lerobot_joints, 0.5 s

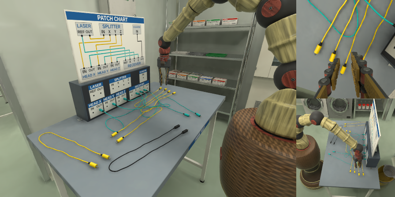R joints 33 29 24 73 -6 48 48, 602 -401 86, 3 -12 -99, 98 22 0, 25. Torso joints 204. Base. Camera 294 605 418, 36 -84 -40, -92 -39 -2
{"j1.pos": 33.4, "j2.pos": 29.0, "j3.pos": 24.4, "j4.pos": 73.5, "j5.pos": -6.1, "j6.pos": 48.0, "j7.pos": 48.1, "grip.pos": 19, "t1.pos": 203.5, "forward.pos": 0.0, "left.pos": 0.0, "turn_left.pos": 0.0}

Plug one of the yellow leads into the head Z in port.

{"j1.pos": 37.6, "j2.pos": 31.1, "j3.pos": 24.4, "j4.pos": 71.6, "j5.pos": -7.4, "j6.pos": 50.0, "j7.pos": 66.7, "grip.pos": 19, "t1.pos": 203.5, "forward.pos": 0.1, "left.pos": 0.0, "turn_left.pos": 0.0}
